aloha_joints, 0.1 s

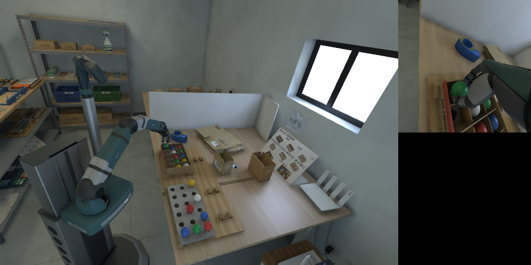R joints -89 48 74 27 5, 52 692 872, -6 -10 -99, 9 99 -10, 25, tips 15 19 124, 15 73 125, 7 45 63. Torso joints 559. Base. Camera 692 -426 1761, -27 82 -51, 93 37 10
[-1.556, 0.833, 1.289, 0.472, 0.096, 0.26, 0.015, 0.019, 0.124, 0.015, 0.073, 0.125, 0.007, 0.045, 0.063, 0.559, 0.000, 0.000, 0.000]

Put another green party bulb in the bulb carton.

[-1.556, 0.857, 1.295, 0.442, 0.096, 0.10, 0.017, 0.027, 0.123, 0.016, 0.066, 0.124, 0.007, 0.045, 0.062, 0.559, 0.000, 0.000, 0.000]
